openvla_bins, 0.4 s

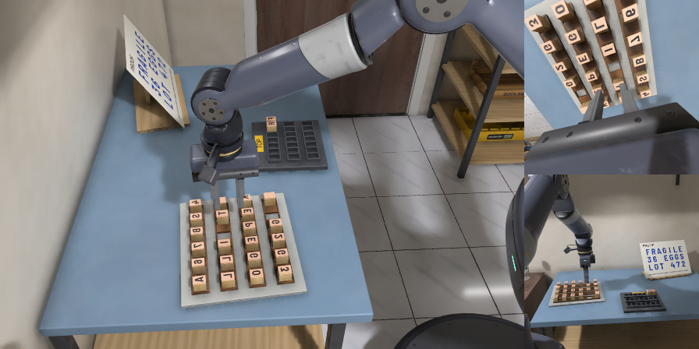R -61 48 886, 2 74 67, -99 9 -6, 31. Camera 698, -1 -75 -67

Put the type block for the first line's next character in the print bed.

108 174 79 128 125 126 72
